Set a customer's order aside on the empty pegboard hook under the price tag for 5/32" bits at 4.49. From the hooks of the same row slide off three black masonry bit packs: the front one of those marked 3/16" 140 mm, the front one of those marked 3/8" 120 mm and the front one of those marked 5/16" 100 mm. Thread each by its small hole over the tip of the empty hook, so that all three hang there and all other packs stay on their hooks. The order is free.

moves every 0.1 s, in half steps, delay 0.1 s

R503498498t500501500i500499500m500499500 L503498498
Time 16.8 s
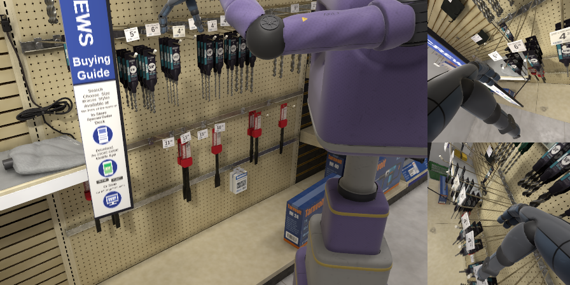C527 R512535601500600499401500514083t517489604i526592607m507592607e579527649 L479548517501600500599499486083t517511604i526408607m507408607e529543454

R504498492500504503500t500511501i500488500m500488500 L508504491500500503500
R508500484498510507500 L515514483501500507500
R512500473497518512500t500515501i500489500m500489500 L520524474501500512500
R514502463495524517500t500513500i500489500m500489500 L525528467503500513500
R515502458495528519500t500513500i500488500m500488500 L528532465503500513500
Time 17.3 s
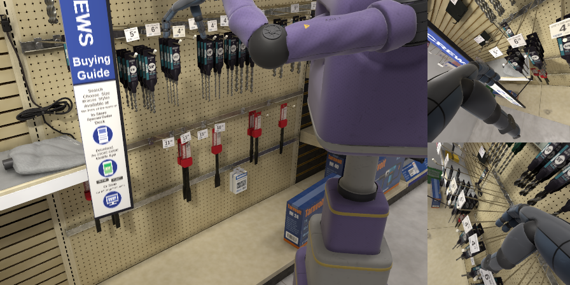C527 R513536596491600497404492526056t517505606i526577607m507577607e578527648 L482553512493600501599507486083t517511604i526408607m507408607e531549446

R515504455495530519500t500512500i500488500m500488500 L530534464502500516500
R517504454495530519500t500511500i500488500m500488500e478478479 L532538460502500519500
R517504454493532521500t500506500e481464479 L533542458502500519500
R515504455492532522500t500506499i500494498m500497499e480458475 L536544456502500519500
R514508456492530522500t500502500i500496500m500496500e476458466 L536546456502500519500
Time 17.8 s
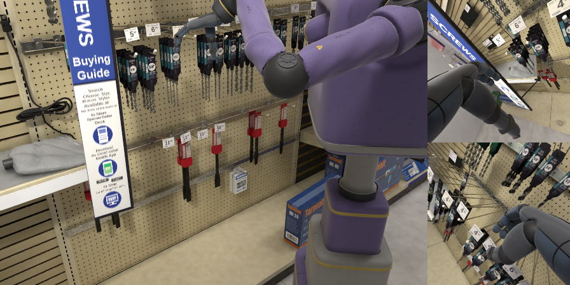C527 R516537584472596497418478553027t517519605i526561607m507561607e573521643 L489564502477597503596524487083t517511604i526408607m507408607e539560430

R509512457490528523500t500502500i500497500m500497500e476462466 L535546454502500519500
R505516461486526524500t500505499i500495499m500498500e476466463 L535546454503500520500
R500522464484524525500t501516496i500488496m500494498e476472463 L538548455503500520500
R497526464483522526500t500503499i500497499m500498499e476474463 L539548456503500520500
R494528467481520528500t500496501i500502501m500502501e475478459 L536546456503500520500
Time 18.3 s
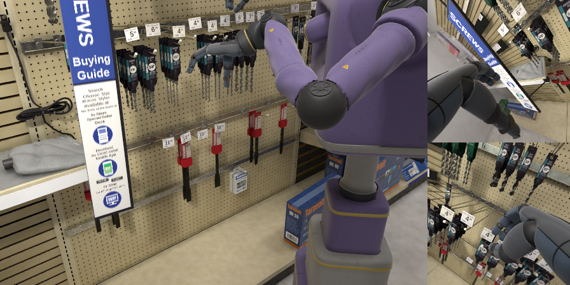C527 R516543574450587494439470573009t517530603i526554605m507554605e567512633 L498577490459591506590542488083t517511604i526408607m507408607e554568412

R491530469481518528500e475482459 L533544458502500519500
R489534473481514528500i500503501m500503501e475488459 L533542461502502519500
R486536476480512529500e475492456 L533540464501502517500
R483538478478512530500e474494451 L530536466502500516500
R481540479478512530500e473498450 L526534469502500516500
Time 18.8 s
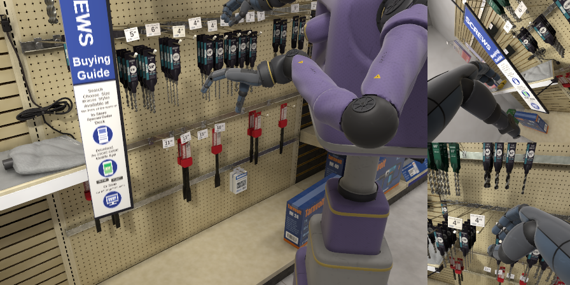C527 R511552566428569488458471586021t517522605i526558606m507558606e560508621 L506588479444582508582557489083t517511604i526408607m507408607e571570399

R478542482478510530500e472504446 L525530473501500514500
R476542483480508529500e473506447 L523526477501500512500
R476542483480506529500e473514443 L516516485501500507500
R476544483478506530500e472534451 L508506494
R475544484478506530500e472554461
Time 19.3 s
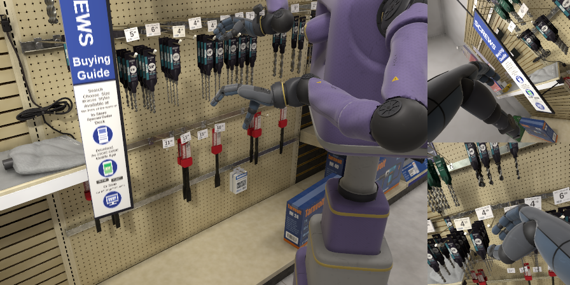C527 R503564560412543483472479594021t517522605i526558606m507558606e552512606 L510594474437577509576564489083t517511604i526408607m507408607e578568394

R473546485478508530500e473568463
R475544484478508530500
R476544483478508530500
R476540483480508529500
R479538486481506525500e489554460
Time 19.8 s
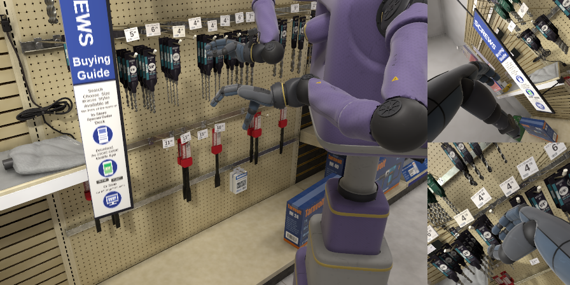C527 R495575556402514485483493598021t517522605i526558606m507558606e547530596 L510594474437577508576564489083t517511604i526408607m507408607e578568394

R483532488485506520500e495538461
R487524490488504517500e497530467
R492514496492502512500e498518478
L504498502
hold
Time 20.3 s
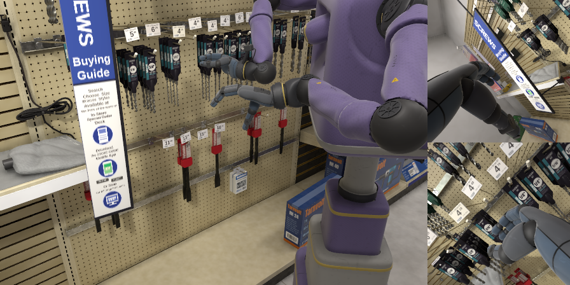C527 R492581553401500487487500599021t517522605i526558606m507558606e546537589 L510594474437577508576564489083t517511604i526408607m507408607e578569394

hold
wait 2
R504496502
R505494503 L504496502
hold
hold
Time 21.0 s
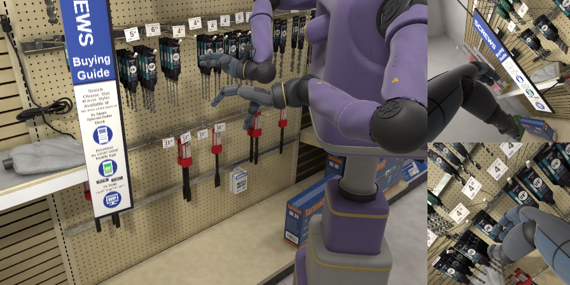C527 R492581553401500487487500599021t517522605i526558606m507558606e546537589 L510594474437577508576564489083t517511604i526408607m507408607e578569394

hold
hold
L502502503e505510503
Re500504503 L502506503e511522504
R504496502e501506504 L504512502e511532504
Re499506506 L504518502e510538503
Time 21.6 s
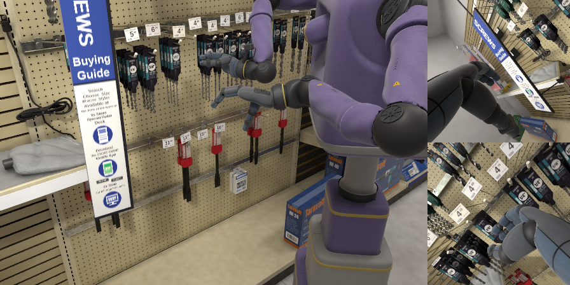C527 R492581553401500487487500599021t517522605i526558606m507558606e546537590 L510596474437577508576563489083t517511604i526408607m507408607e580572395

Re499506506 L502522503e511540504
Re499508506 L502524503e509544505
Re501508507 L502528503e509550505
Re501510507 L504534502e511554504
Re502510509 L504536502e511554504
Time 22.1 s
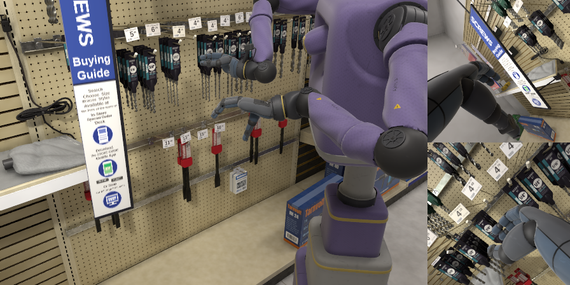C527 R492581553401500487487500599021t517522605i526558606m507558606e546539592 L510604474437577508577563489083t517511604i526408607m507408607e583585396

R502496503500502500500e502512509 L502538503e511558507
Re502514509 L502538503e512560508
Re502514509 L503540500e513558507
Re502512509 L503542500e513558507
Re502512509 L502542503e512560508
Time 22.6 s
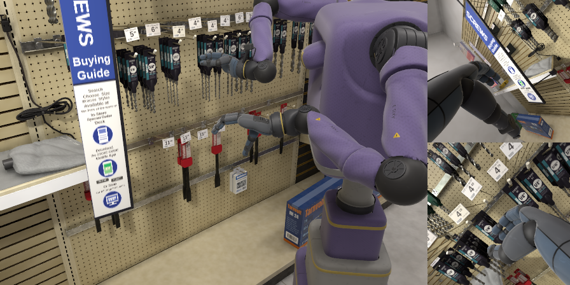C527 R492580554401500488488500599021t517522605i526558606m507558606e547543594 L510616474437577508577563489083t517511604i526408607m507408607e587600397

Re503514510 L502540503e513560510
Re503514508 L502538503e513558510
Re503514508 L504536502e515556509
Re503516508 L503534500e513556510
R502500503e503516508 L501530502e510556510
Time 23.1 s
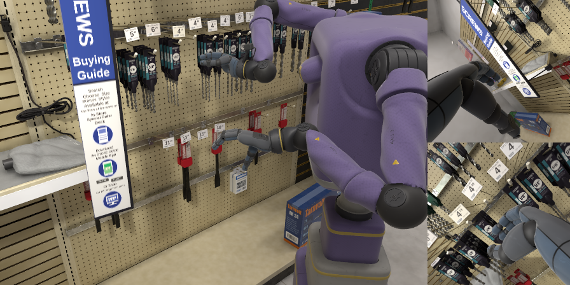C527 R492580554401500487487500599021t517522605i526558606m507558606e548546596 L510627474437577508577563489083t517511604i526408607m507408607e591616400

Re503516508 L502528503e509556511
Re502514506 L502522503e511550511
Re501510504 L503518500e514542512
Re502508503 L503512500e516534513
L504508502e515530516
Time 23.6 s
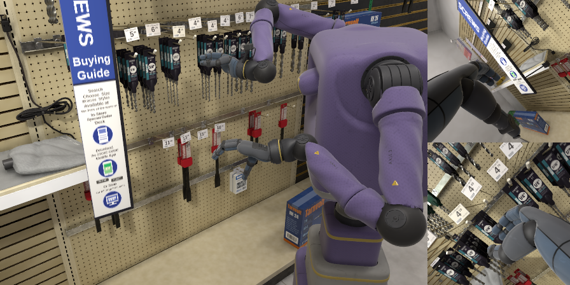C527 R492581554401500487487500599021t517522605i526558606m507558606e548549598 L510633474437577508577563489083t517511604i526408607m507408607e594628403

L502502503e514526514
Le510516510
hold
hold
hold
hold
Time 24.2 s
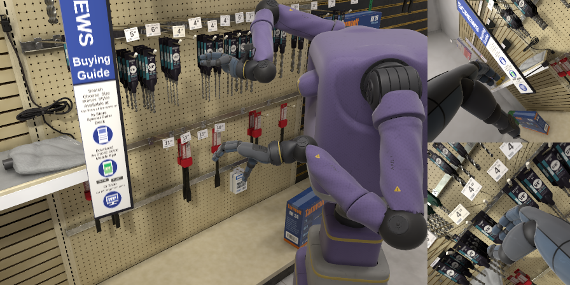C527 R492580554401500487487500599021t517522605i526558606m507558606e549550598 L510634474437577508577563489083t517511604i526408607m507408607e596631405

Re504486489
Re510464474
Re516450462 L503498500
Re519448457
Re523450451
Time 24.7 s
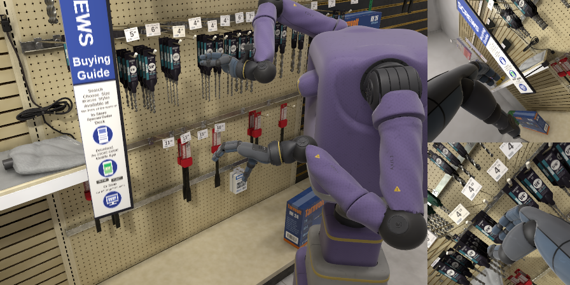C527 R492581553401500487487500599021t517522605i526558606m507558606e552540591 L510634474437577508577563489083t517511604i526408607m507408607e596631405

R502498503e526452449
Re526456446
Re520470461
R502496503
hold
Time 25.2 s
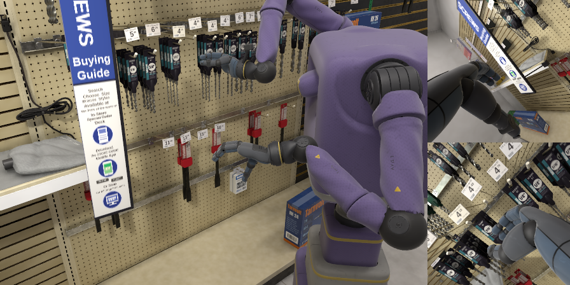C527 R492581553401500487487500599021t517522605i526558606m507558606e557531580 L510634474437577508577563489083t517511604i526408607m507408607e596631405

hold
hold
R494498512e492510519
R483500524e485520540
R471502538e481530556
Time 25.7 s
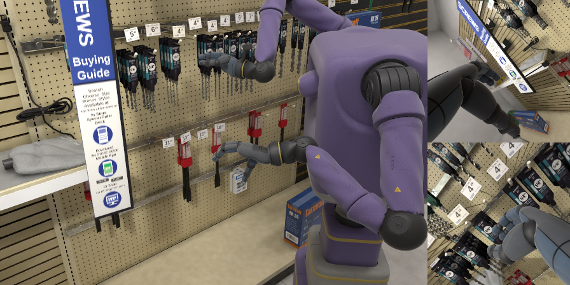C527 R490581556401500487487500599021t517522605i526558606m507558606e556533585 L510634474437577508577563489083t517511604i526408607m507408607e596631405

R464502549e486528557
R466500547e490526551
R471500538e492524545
R480500529e493522536
R488500520e495518527
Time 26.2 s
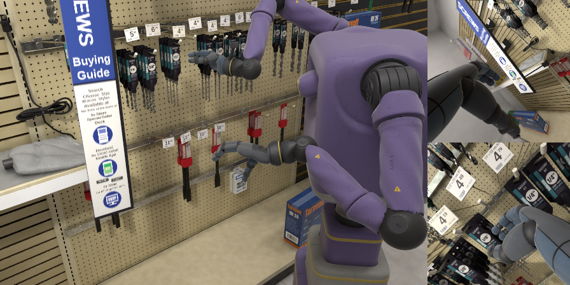C527 R481582566401500487487500599021t517522605i526558606m507558606e553539598 L510634474437577508577563489083t517511604i526408607m507408607e596631405

R496498511
R501498504
hold
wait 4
R503496500 L503502500e506514508
L503508500e513524513
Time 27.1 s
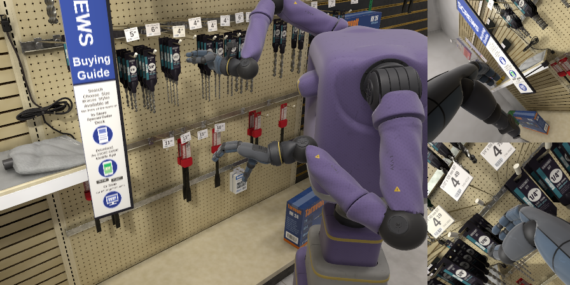C527 R480582567401500487487500599021t517522605i526558606m507558606e553540599 L510634474437577508577563489083t517511604i526408607m507408607e597632406

Re502508503 L504512502e511528514
Re504508505 L502512503e509528511
Re504508505 L502516503e507530512
Re505510503 L501520502e507532509
Re507512505 L503524500e507536509
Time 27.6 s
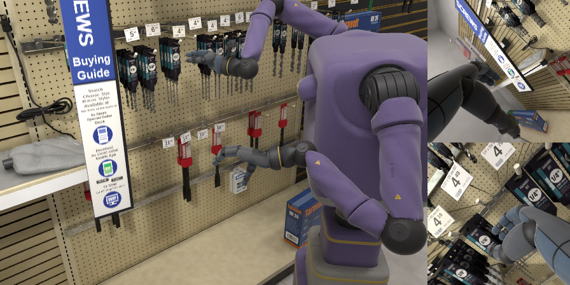C527 R480581567401500487487500599021t517522605i526558606m507558606e554542601 L510639474437577508577563489083t517511604i526408607m507408607e600640409

Re508514507 L503526500e507540509
Re508514507 L503528500e507542512
Re508516507 L501530502e507544512
Re509518508 L501534502e506544511
Re509520508 L500540500e502544506
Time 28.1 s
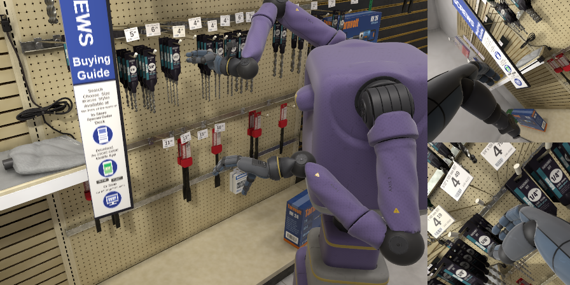C527 R480581567401500487487500599021t517522605i526558606m507558606e556546603 L510647474437577508577563489083t517511604i526408607m507408607e602651412

R502496503e509522508 L498546501499500498500e497544502
Re509522508 L498548501e496542501
R503494500e509522508 L498550501500500497500e496540501
Re508524507 L498552501500500497500e496542501
Re508524507 L498554501500500497500e496542501
